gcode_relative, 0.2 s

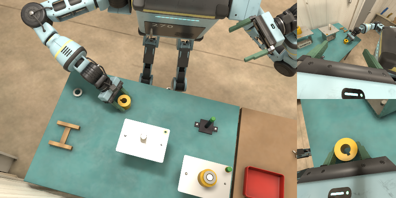R 427 -182 21, 25 65 -72, 94 -35 1, 58. L 305 212 365, 37 -86 -35, -90 -43 8, 110. Base. Camera 831 -74 1036, -39 -1 -92, -10 99 4

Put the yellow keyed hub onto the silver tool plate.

T1 G91 G1 X0.6 Y0.0 Z9.6 A0.1 B0.1 C-0.5 S47.5
